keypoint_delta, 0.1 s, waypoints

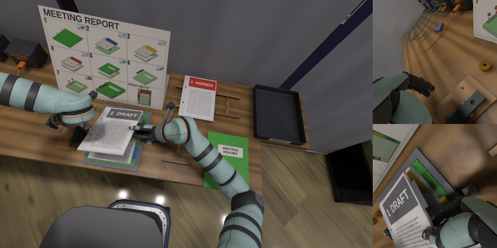R -120 600 246, -99 3 14, 3 100 0, 0, tips 17 39 103, 18 51 104, 3 47 104. L -326 617 254, 1 100 0, 100 -1 -9, 81, tips 13 10 103, 18 -89 104, 3 -90 105. Base. Camera 679, 11 90 42, 99 -12 0

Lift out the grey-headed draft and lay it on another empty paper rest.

R580495494499510490501510494t502535473i499474486m502490494 L501500499498500501498498501t500500500i500500500m500500500 B500499500
